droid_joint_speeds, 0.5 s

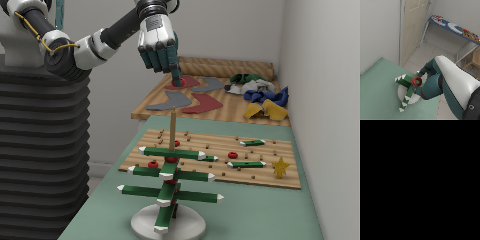R joints 55 43 75 2 -98 69, 531 -639 315, 34 1 -94, 2 -100 0, 13, tips 16 27 124, 16 65 126, 7 45 63, -10 43 56, -22 42 51. Torso joints 304. Base. Camera 601 -1662 513, -6 96 -27, 100 7 5

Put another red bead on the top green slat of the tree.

[0.00, -0.01, 0.01, -0.01, -0.01, 0.00, 1.00, 0.000, 0.000, 0.000, 0.000, 0.000, 0.000, 0.000, 0.000, 0.000, 0.000, 0.000, 0.000, 0.000, 0.000, 0.000, 0.000, 0.035, -0.045, -0.134]
